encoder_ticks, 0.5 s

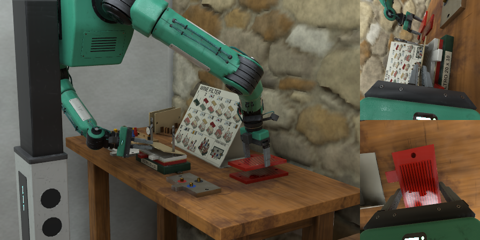R joints 53 31 -87 75 -127 60 51, 627 -197 885, 17 0 -98, 3 -100 0, 99. L joints 7 42 -86 100 -91 -56 36, 341 108 910, 88 -45 -15, -17 0 -99, 10. Torso joints 897. Base. Camera -639 -1700 1457, 51 83 -21, 85 -53 0
2650,2402,1061,2902,608,2734,2630,99,2123,2529,1066,3190,1010,1416,2461,10,897,0,0,2048

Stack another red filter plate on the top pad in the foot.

2756,2454,1062,3108,685,2882,2595,90,2133,2668,1117,3422,1191,1454,2396,26,897,0,0,2048
